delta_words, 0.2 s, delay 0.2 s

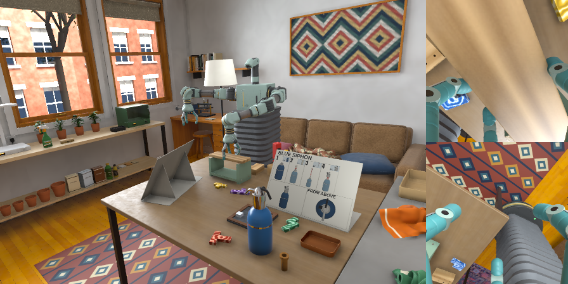R -220 407 2180, -1 100 -2, 62 2 79, 100, tips 0 -58 147, 51 29 146, -51 29 146. L 81 560 1731, 0 100 0, -67 0 -74, 82, tips 0 71 145, 25 -29 145, -26 -29 146. Base. Camera 705, -2 26 97, 100 7 0

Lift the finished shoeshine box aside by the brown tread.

R right 0 open 1t500499500i500500500m500500500 L down 5 away 1 tipaway 0 close 15t500490501i497506499m503506499 B500500500
